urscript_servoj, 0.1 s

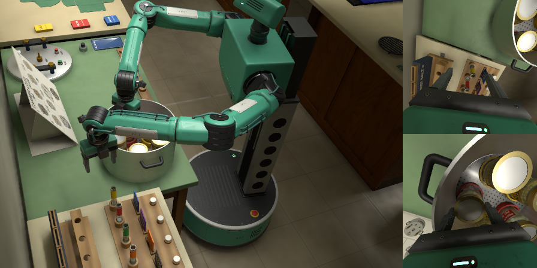R joints 97 8 -105 85 -82 77 27, 584 58 142, 0 0 -100, -74 67 0, 72. L joints 116 43 -122 71 112 -84 -49, 701 394 266, 0 -1 -100, -94 -33 1, 82. Torso joints 588. Base. Camera 698 1337 1392, -24 -66 -71, -97 22 12
servoj([1.6922, 0.1421, -1.8255, 1.4823, -1.4309, 1.3412, 0.4797]) # right
rq_move(88) # right
servoj([2.0169, 0.7543, -2.1222, 1.2400, 1.9553, -1.4621, -0.8605]) # left
rq_move(66) # left
set_torso([0.588])
set_base([0.000, 0.000, 0.0000])

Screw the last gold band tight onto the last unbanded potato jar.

servoj([1.6896, 0.1341, -1.8554, 1.4749, -1.4279, 1.3133, 0.8608]) # right
rq_move(111) # right
servoj([2.0130, 0.7497, -2.1215, 1.2300, 1.9574, -1.4637, -0.8655]) # left
set_torso([0.587])
set_base([0.000, 0.000, 0.0003])
